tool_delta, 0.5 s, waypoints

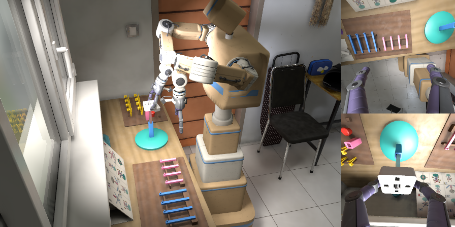R -124 910 1419, -41 91 -9, 25 1 -97, 65, tips 0 -44 146, 0 38 146. L 35 826 1136, 0 100 0, -13 0 99, 126, tips 0 75 146, 0 -74 147. Base. Camera 1177, 0 57 82, 100 1 0

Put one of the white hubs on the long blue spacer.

R533501570499499500485t500526496i500464490 L500500500500500500500 B500500500
